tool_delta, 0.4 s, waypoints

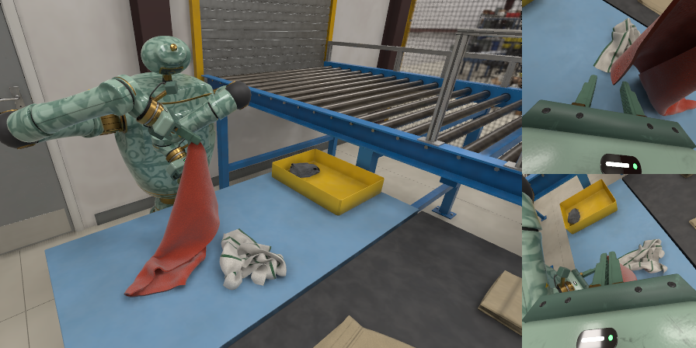R -170 288 751, 69 63 37, 42 8 -90, 3. L -183 501 850, 64 66 -39, -51 0 -86, 43. Base. Camera 655, 1 46 89, 100 -3 0

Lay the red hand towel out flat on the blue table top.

R500500500500500500497 L516501523500500500500 B500500500
